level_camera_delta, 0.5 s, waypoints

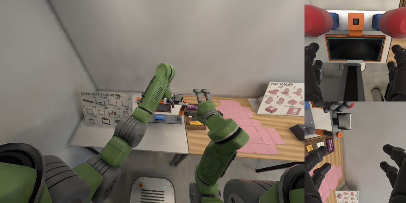R 222 417 337, 6 50 86, 0 -87 50, 100, tips 19 -58 146, 18 58 147, -18 57 147, -18 -58 147. L 64 563 445, 1 100 3, 100 0 -7, 126, tips 18 74 147, 18 -74 147, -18 -74 147, -18 74 147. Base. Camera 1668, 0 77 64, 100 0 0

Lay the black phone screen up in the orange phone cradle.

R500500500500500500501t500500500i500500500m500500500r500500500 L499500484499500500489t500489500i500510500m500511500r500489500 B500500500
